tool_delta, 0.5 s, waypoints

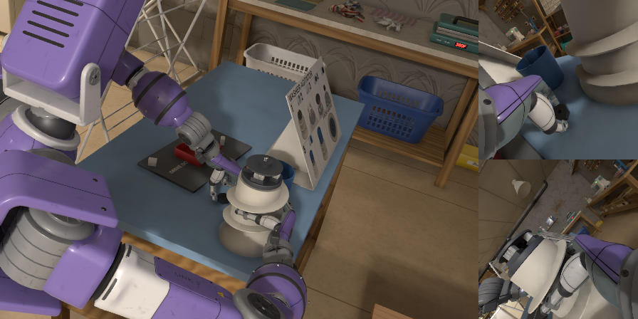R 173 691 950, -61 1 79, 79 -10 61, 96, tips 14 -15 122, 21 105 125, 4 101 127, -13 117 116. L 97 789 1090, 2 100 -6, -96 0 -29, 21, tips 15 -21 124, 14 -70 125, 7 -45 63, -11 -43 56. Base. Camera 807, 9 52 85, 98 -17 0

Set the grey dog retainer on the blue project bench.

R500500500500500500493t497530505i500491503m500488501r500494502 L512503420502515497513t500508500i500490500m499501508r501503509 B500500500
